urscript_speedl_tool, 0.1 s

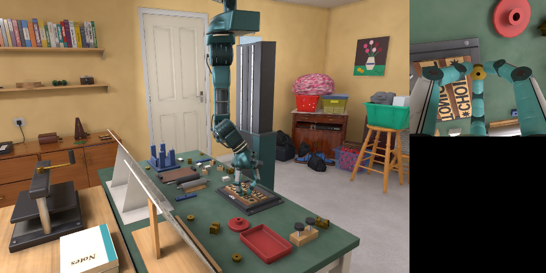R 133 446 855, -3 99 -15, -100 -2 9, 20, tips 0 -17 152, 16 9 152, -17 10 152. Base. Camera 526, -1 26 97, 100 3 0

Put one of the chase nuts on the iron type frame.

speedl(in_tool([-0.247, -0.100, -0.033, 0.14, 0.02, -0.86]), a=5)
rq_move(246)
set_thumb([0.000, 0.000, 0.000])
set_index([0.000, 0.000, 0.000])
set_middle([0.000, 0.000, 0.000])
set_base([0.000, 0.000, 0.00])
